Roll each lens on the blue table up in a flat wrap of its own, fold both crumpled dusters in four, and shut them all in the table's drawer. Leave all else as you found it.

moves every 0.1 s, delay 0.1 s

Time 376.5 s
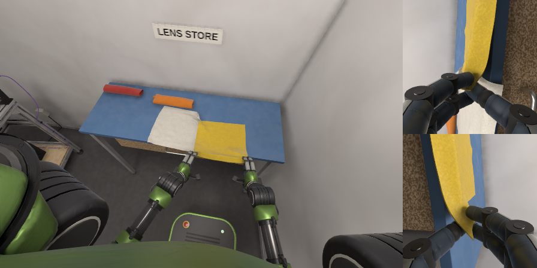C559 R554693331501528596506404528000t500495646i512504647m488504648e557647197 L490692338538528588493596473000t500504645i512496647m488500646e427646221

R501483522489503507500 L502482522487495497500
R501484523488503507500 L502483523487494497500
R502484524489504508500 L502483524487494497500
R502485524489505508500 L502485525487493497500
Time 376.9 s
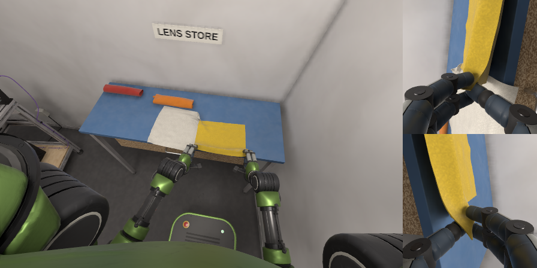C559 R554687337501539592514409539000t500495646i512504647m488504648e556650207 L491687345535539585498591459000t500504645i512496647m488500646e433650227

R502486525490506508500 L503486525488493497500
R501487525490506507500 L503486525488492497500
R501488526490506507500 L503488525488492497500
R502489525490505507500 L502489524488492497500
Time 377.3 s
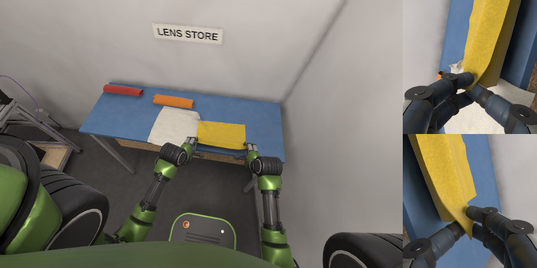C559 R555683345502549587523415547000t500495646i512504647m488504648e556654219 L492683352530549582504585447000t500504645i512496647m488500646e440653238

R502492521492504506500 L502491520490494497500
R501494516494503505500 L501493516493496498500
R500496509496502503500
L500498503498499499500
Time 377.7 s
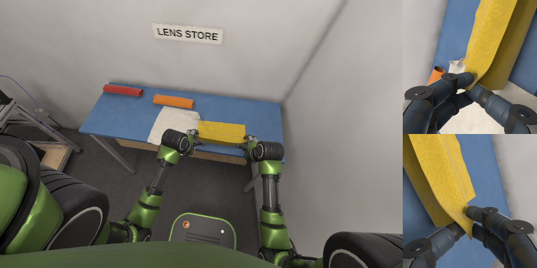C559 R556681352503557582531422554000t500495646i512504647m488504648e556655231 L492680359526557578511578439000t500504645i512496647m488500646e445655248

L500499500499499500500
hold
hold
R500500500
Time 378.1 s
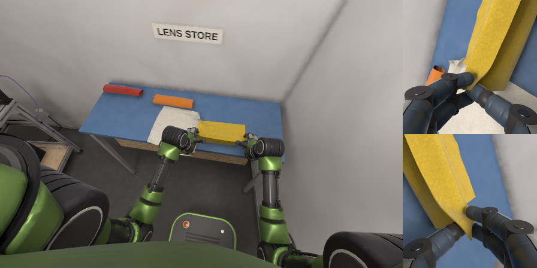C559 R555680353503559581533423555000t500495646i512504647m488504648e556655234 L492680360525559577512577437000t500504645i512496647m488500646e445655250

L500499500
R501500503499501501500 L500499503499499500500
R501499507497502502500 L500499508497498499500
R502499513495504503500 L500499515494496499500
